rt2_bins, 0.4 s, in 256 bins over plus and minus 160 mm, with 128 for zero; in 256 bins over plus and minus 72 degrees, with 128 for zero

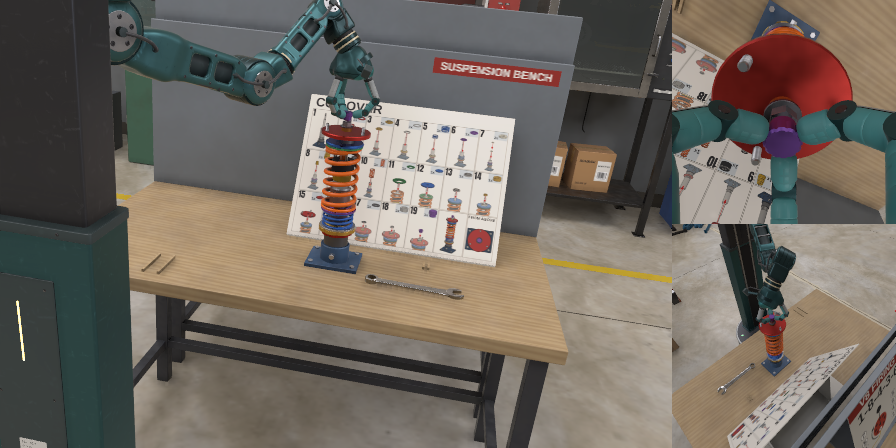R 565 -333 368, 0 0 -100, 0 100 0, 21, tips 0 -20 136, 16 9 136, -15 9 137. Base. Camera -887 -551 692, 92 14 -37, 18 -98 9

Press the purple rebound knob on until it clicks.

0 128 128 128 128 128 128 198 128 122 128 135 132 127 120 133 128 128 128 128
